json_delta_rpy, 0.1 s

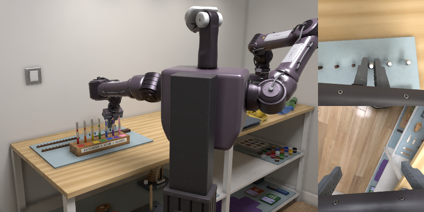R 490 -149 279, 0 0 -100, 0 100 0, 110. L 483 688 44, 26 36 -90, 81 -59 0, 10. Base. Camera -1082 -291 621, 89 38 -24, 39 -92 0

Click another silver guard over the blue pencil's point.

{"left": {"position": {"x": -3.4, "y": -1.5, "z": 21.5}, "grip": 0.00}}
